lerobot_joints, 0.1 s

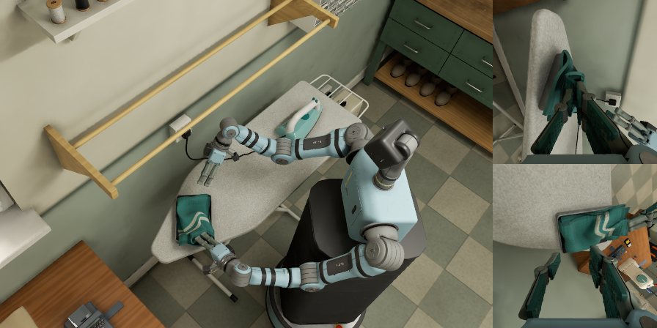R joints 52 10 75 30 -103 11, 578 -201 1043, 38 35 -86, 0 93 37, 50. L joints 31 -3 69 55 -59 -153, 583 22 962, 57 -73 -38, 23 -30 93, 5. Torso joints 409. Camera 568 733 2571, -8 -54 -84, -100 4 7
{"right_j1.pos": 51.7, "right_j2.pos": 10.3, "right_j3.pos": 75.0, "right_j4.pos": 30.1, "right_j5.pos": -103.2, "right_j6.pos": 10.7, "right_grip.pos": 42, "left_j1.pos": 30.5, "left_j2.pos": -3.0, "left_j3.pos": 68.6, "left_j4.pos": 54.6, "left_j5.pos": -59.2, "left_j6.pos": -153.4, "left_grip.pos": 4, "t1.pos": 408.8}

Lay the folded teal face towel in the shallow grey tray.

{"right_j1.pos": 51.7, "right_j2.pos": 10.2, "right_j3.pos": 74.9, "right_j4.pos": 30.0, "right_j5.pos": -103.2, "right_j6.pos": 10.7, "right_grip.pos": 42, "left_j1.pos": 31.9, "left_j2.pos": -0.9, "left_j3.pos": 65.5, "left_j4.pos": 58.7, "left_j5.pos": -59.8, "left_j6.pos": -156.7, "left_grip.pos": 0, "t1.pos": 408.8}
